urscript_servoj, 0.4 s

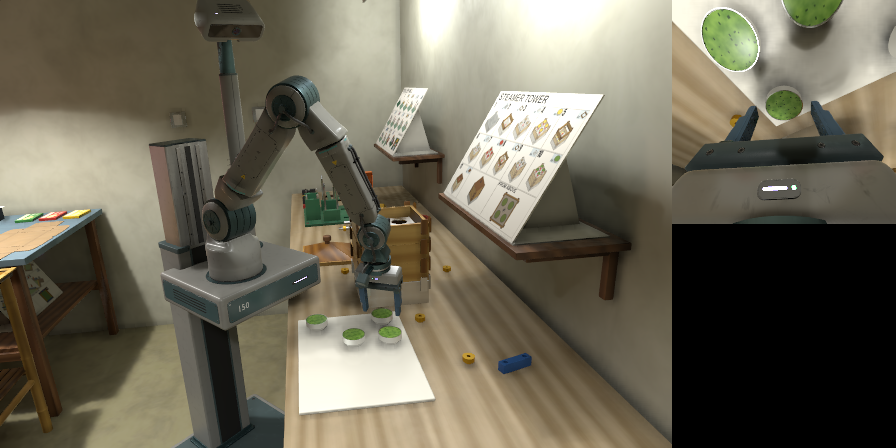R joints -5 36 20 126 -5 20 -84, 416 185 47, -6 16 -98, -94 -33 0, 76. Torso joints 519. Base. Camera 1078 -683 615, -65 70 -29, 74 67 -6
servoj([-0.0816, 0.6232, 0.3501, 2.2030, -0.0806, 0.3422, -1.4635])
rq_move(78)
set_torso([0.519])
set_base([0.000, 0.000, 0.0000])

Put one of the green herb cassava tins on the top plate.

servoj([-0.0933, 0.6564, 0.3353, 2.2009, -0.0929, 0.3097, -1.4588])
